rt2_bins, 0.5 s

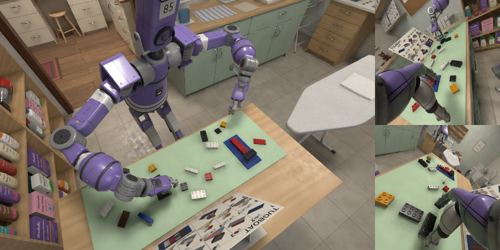R 446 -331 930, 0 0 -100, 32 95 0, 88, tips 15 -5 125, 24 98 126, 7 98 125, -10 40 66. L 400 226 1000, 0 0 -100, -38 93 0, 88, tips 15 5 125, 23 -98 126, 6 -98 125, -10 -40 66. Base. Camera 733 -429 1729, -45 42 -79, 71 71 -3

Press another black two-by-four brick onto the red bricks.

0 128 126 108 129 128 127 45 128 131 128 128 125 128 128 124 128 128 128 128 128 128 128 128 128 128 21 128 128 128 128 128 128 128 128 128 128 128 128 128 128 128
